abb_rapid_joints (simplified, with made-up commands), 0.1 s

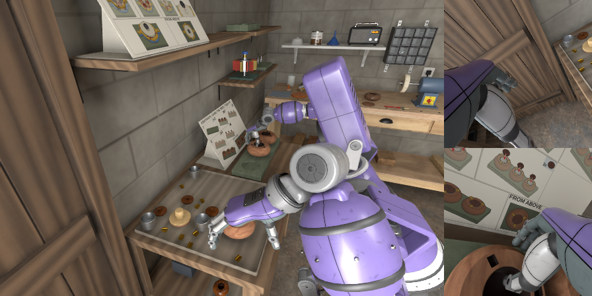R joints 49 101 -31 91 79 -50 42, 448 -595 912, -6 5 -100, 80 -60 -8, 48, tips 15 15 124, 24 78 126, 6 78 125, -10 40 65. L joints 143 80 -52 114 97 -112 35, 370 350 1202, 0 0 -100, -100 0 0, 96, tips 15 12 123, 21 -106 124, 4 -106 125, -13 -107 122. Torso joints 360. Base. Camera 336 680 1592, 20 -85 -49, -98 -22 -2
T_ROB_R: MoveAbsJ [49.3,101.3,-31.3,91.0,79.5,-50.3,41.9], v10, fine, tool0;
T_ROB_R: g_MoveTo 48.3;
T_ROB_R: Set_thumb [14.7,15.0,124.0];
T_ROB_R: Set_index [23.9,78.2,125.6];
T_ROB_R: Set_middle [6.4,78.5,125.3];
T_ROB_R: Set_ring [-10.2,40.4,65.5];
T_ROB_L: MoveAbsJ [143.1,79.6,-52.2,114.4,97.3,-111.8,35.3], v10, fine, tool0;
T_ROB_L: g_MoveTo 96.0;
T_ROB_L: Set_thumb [15.0,12.0,123.1];
T_ROB_L: Set_index [21.1,-105.7,124.2];
T_ROB_L: Set_middle [4.0,-106.2,125.3];
T_ROB_L: Set_ring [-12.5,-106.9,121.5];
Set_torso [359.8];
Set_base [0.0,0.0,0.0];

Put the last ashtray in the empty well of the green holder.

T_ROB_R: MoveAbsJ [50.3,102.7,-28.8,91.4,81.5,-53.5,40.5], v200, fine, tool0;
T_ROB_R: g_MoveTo 55.3;
T_ROB_R: Set_thumb [14.7,11.0,124.0];
T_ROB_R: Set_index [23.9,82.2,125.6];
T_ROB_R: Set_middle [6.4,82.5,125.2];
T_ROB_R: Set_ring [-10.2,40.4,65.6];
Set_base [0.1,-0.1,0.0];
